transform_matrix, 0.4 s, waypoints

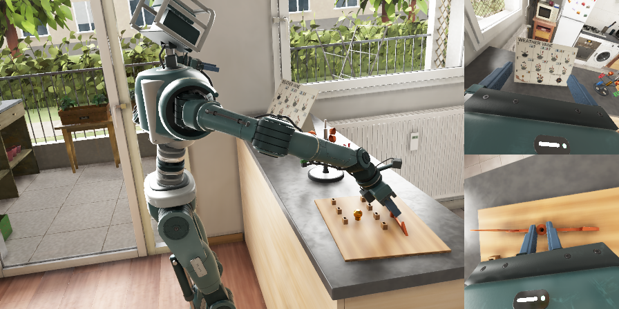R 580 -430 30, 57 -6 -82, -11 -99 -1, 20. L 275 555 371, 95 -7 -29, -7 -100 -1, 110. Base. Camera -75 -1347 612, 19 92 -33, 97 -23 -9
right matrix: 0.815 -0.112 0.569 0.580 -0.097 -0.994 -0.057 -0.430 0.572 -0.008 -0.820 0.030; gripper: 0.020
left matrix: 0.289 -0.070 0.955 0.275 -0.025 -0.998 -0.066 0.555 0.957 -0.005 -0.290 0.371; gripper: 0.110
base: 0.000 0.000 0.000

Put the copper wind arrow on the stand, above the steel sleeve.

right matrix: 0.823 0.016 0.568 0.562 0.007 -1.000 0.017 -0.332 0.568 -0.010 -0.823 0.150; gripper: 0.000
